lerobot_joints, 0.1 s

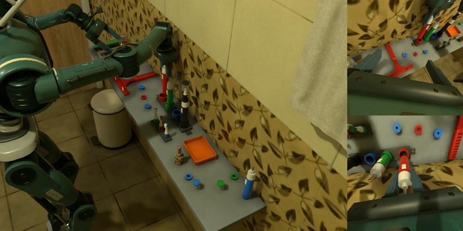R joints 88 1 -98 43 -87 80 -142, 606 -21 153, 6 2 -100, -8 100 1, 27. L joints 22 57 -21 131 -123 63 12, 461 192 225, 62 -45 -64, -59 -80 -1, 110. Torso joints 454. Camera 48 -1097 1003, 36 65 -67, 88 -48 0
{"right_j1.pos": 88.0, "right_j2.pos": 0.6, "right_j3.pos": -97.8, "right_j4.pos": 43.5, "right_j5.pos": -87.3, "right_j6.pos": 79.8, "right_j7.pos": -141.7, "right_grip.pos": 24, "left_j1.pos": 21.5, "left_j2.pos": 56.8, "left_j3.pos": -21.2, "left_j4.pos": 130.6, "left_j5.pos": -122.8, "left_j6.pos": 63.1, "left_j7.pos": 12.5, "left_grip.pos": 100, "t1.pos": 453.5}

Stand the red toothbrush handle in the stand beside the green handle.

{"right_j1.pos": 88.1, "right_j2.pos": 1.8, "right_j3.pos": -97.9, "right_j4.pos": 46.0, "right_j5.pos": -87.5, "right_j6.pos": 79.5, "right_j7.pos": -140.3, "right_grip.pos": 0, "left_j1.pos": 21.5, "left_j2.pos": 56.8, "left_j3.pos": -21.2, "left_j4.pos": 130.6, "left_j5.pos": -122.8, "left_j6.pos": 63.1, "left_j7.pos": 12.5, "left_grip.pos": 100, "t1.pos": 453.6}
